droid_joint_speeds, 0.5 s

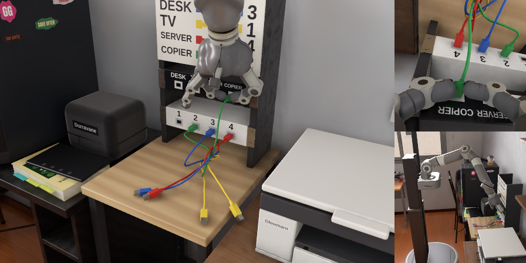R joints 6 66 -50 86 -72 -71 7, 665 -345 187, 42 13 -90, -24 97 3, 8, tips 0 -18 158, 30 94 176, 0 14 160, -30 95 177. Torso joints 912. Camera -58 -725 495, 76 49 -44, 54 -84 0

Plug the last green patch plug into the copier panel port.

[0.00, 0.02, 0.00, -0.04, -0.01, 0.00, 0.04, 1.00, 0.000, 0.000, 0.000, 0.000, 0.000, 0.000, 0.000, 0.000, 0.000, 0.000, 0.000, 0.000, 0.000]
